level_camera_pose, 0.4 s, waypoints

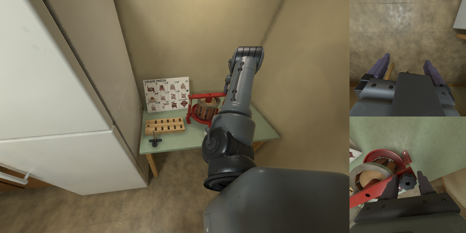R 411 505 751, 1 100 -1, 98 -2 -18, 50. L -202 759 -224, 0 100 0, 8 0 100, 94. Base. Head -85 46. Camera 1532, 0 72 69, 100 0 0
R603626438501600499598498482050 L449690194500600500508500600094 B500500500 E500500

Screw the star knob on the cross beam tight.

R603626438501600499578500563050 E501500
